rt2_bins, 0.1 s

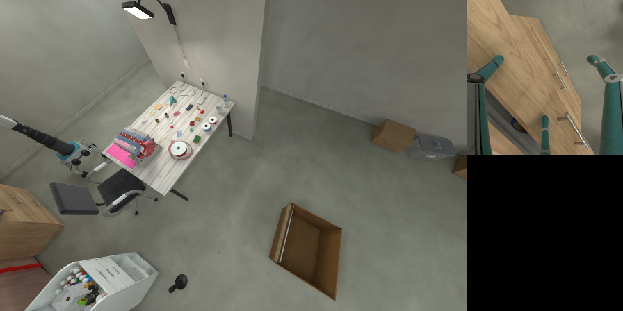R 650 -167 780, 36 -1 -93, -45 88 -18, 175, tips 0 -95 200, 83 48 200, -81 47 200. Base. Camera -304 2772 2297, -36 -26 -89, -49 87 -5

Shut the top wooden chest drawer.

0 143 128 127 128 123 128 0 128 128 128 128 128 128 128 128 128 128 128 128
